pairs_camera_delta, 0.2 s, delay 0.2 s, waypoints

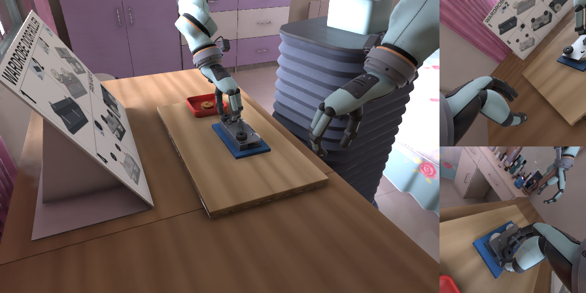R 16 -72 706, 0 83 56, 57 46 -69, 30, tips 13 18 104, 20 60 105, 6 61 106. L 174 -3 476, 1 83 55, 93 -21 31, 33, tips 13 -16 105, 20 -62 105, 5 -62 105. Base. Camera 392, 0 -83 -55

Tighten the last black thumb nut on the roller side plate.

R: position x=+0 y=+1 z=+1 rotation rx=+0.0 ry=+0.2 rz=+0.0 grip=-3 thumb thumb_x=+0 thumb_y=+2 thumb_z=+0 index index_x=+0 index_y=-2 index_z=+0 middle middle_x=+0 middle_y=-3 middle_z=+0 | L: position x=+0 y=+0 z=+0 rotation rx=-0.1 ry=-0.4 rz=-0.1 grip=+1 thumb thumb_x=+0 thumb_y=+0 thumb_z=+0 index index_x=+0 index_y=+0 index_z=+0 middle middle_x=+0 middle_y=+0 middle_z=+0 | base forward=+0 left=+0 turn_left=+0.0
